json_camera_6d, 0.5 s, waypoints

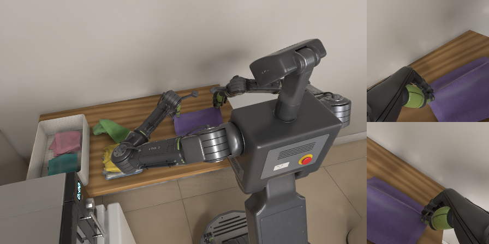R 164 -84 1317, -11 71 70, -27 -70 66, 0, tips 16 39 125, 22 53 126, 3 51 126, -13 47 122, -28 49 109. L -29 -41 1284, 17 64 75, 28 70 -66, 0, tips 15 -38 126, 19 -53 126, 4 -53 126, -12 -47 122, -27 -49 110. Base. Camera 1863, -3 -71 -71
{"right": {"position": [0.164, -0.084, 1.317], "rotation": [-0.956, 0.111, -0.270, -0.268, -0.699, 0.663], "gripper": 0.000, "thumb": [0.016, 0.039, 0.125], "index": [0.022, 0.053, 0.126], "middle": [0.003, 0.051, 0.126], "ring": [-0.013, 0.047, 0.122], "little": [-0.028, 0.049, 0.109]}, "left": {"position": [-0.029, -0.041, 1.284], "rotation": [0.944, -0.322, 0.066, 0.283, 0.695, -0.660], "gripper": 0.000, "thumb": [0.015, -0.038, 0.126], "index": [0.019, -0.053, 0.126], "middle": [0.004, -0.053, 0.126], "ring": [-0.012, -0.047, 0.122], "little": [-0.027, -0.049, 0.110]}, "base": [0.000, 0.000, 0.000]}

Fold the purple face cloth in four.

{"right": {"position": [0.181, -0.120, 1.300], "rotation": [-0.958, 0.106, -0.265, -0.260, -0.706, 0.659], "gripper": 0.000, "thumb": [0.017, 0.063, 0.116], "index": [0.021, 0.041, 0.121], "middle": [0.005, 0.044, 0.122], "ring": [-0.013, 0.047, 0.122], "little": [-0.028, 0.049, 0.109]}, "left": {"position": [-0.013, -0.078, 1.269], "rotation": [0.948, -0.314, 0.059, 0.274, 0.702, -0.657], "gripper": 0.000, "thumb": [0.017, -0.063, 0.116], "index": [0.019, -0.038, 0.121], "middle": [0.004, -0.047, 0.122], "ring": [-0.012, -0.047, 0.122], "little": [-0.027, -0.050, 0.110]}, "base": [0.000, 0.000, 0.000]}
